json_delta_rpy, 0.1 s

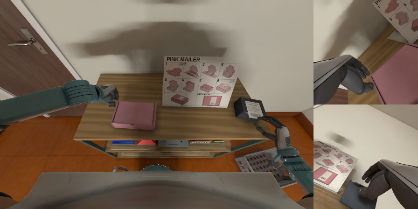R 373 -531 840, 85 29 -43, 48 -12 87, 24, tips 15 28 124, 21 66 125, 4 67 126. L 456 214 909, 2 0 -100, -100 6 -2, 23, tips 15 -28 124, 21 -65 125, 4 -66 125. Base. Head 0 56. Camera 136 0 1357, 56 0 -83, 0 -100 0

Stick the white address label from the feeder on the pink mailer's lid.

{"right": {"position": {"x": 8.5, "y": -2.4, "z": -0.3}, "grip": 0.26}}
